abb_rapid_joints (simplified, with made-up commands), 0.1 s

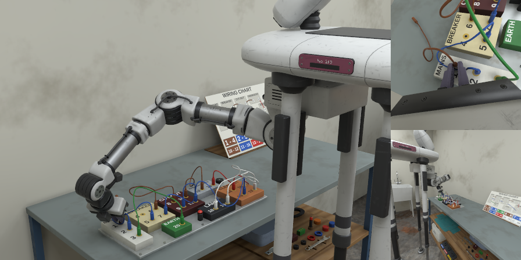R joints -22 101 -120 85 93 -100 164, 603 357 61, 31 -57 -76, -88 -47 0, 10. Torso joints 666. Base. Camera -566 1093 772, 70 -65 -30, -68 -73 -2
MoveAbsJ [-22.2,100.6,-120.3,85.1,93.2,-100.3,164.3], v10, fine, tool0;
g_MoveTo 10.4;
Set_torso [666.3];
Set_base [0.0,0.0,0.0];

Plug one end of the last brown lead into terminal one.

MoveAbsJ [-22.2,100.6,-120.4,85.1,93.3,-100.4,164.4], v10, fine, tool0;
g_MoveTo 26.4;
Set_base [0.0,-0.1,0.0];
